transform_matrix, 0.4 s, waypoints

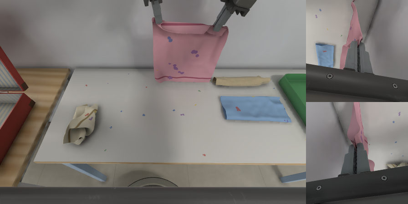R 610 -213 308, 13 21 -97, -99 0 -13, 3. L 611 -18 334, 13 -21 -97, 99 -1 14, 2. Base. Head 0 55. Camera 122 0 567, 57 0 -82, 0 -100 0
right matrix: 0.027 -0.992 0.126 0.610 -0.977 0.001 0.213 -0.213 -0.211 -0.129 -0.969 0.308; gripper: 0.003
left matrix: 0.040 0.991 0.130 0.611 0.978 -0.012 -0.208 -0.018 -0.204 0.136 -0.969 0.334; gripper: 0.002
base: 0.000 0.000 0.000
head: 0.001 0.961

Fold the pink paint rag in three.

right matrix: 0.027 -0.991 0.128 0.582 -0.978 0.001 0.208 -0.213 -0.206 -0.131 -0.970 0.281; gripper: 0.004
left matrix: 0.031 0.991 0.128 0.583 0.978 -0.004 -0.207 -0.015 -0.205 0.132 -0.970 0.308; gripper: 0.004
base: 0.000 0.000 -0.001
